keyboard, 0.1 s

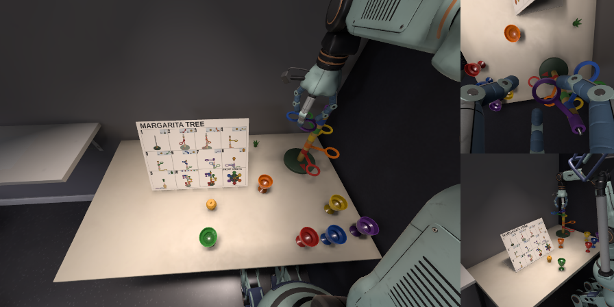R 232 321 400, 1 100 1, 60 -1 80, 59, tips 0 -38 147, 33 19 147, -32 19 147. Base. Camera 665, 0 79 62, 100 0 0

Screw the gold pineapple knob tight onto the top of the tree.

> a19 f9 s10 q7 x1
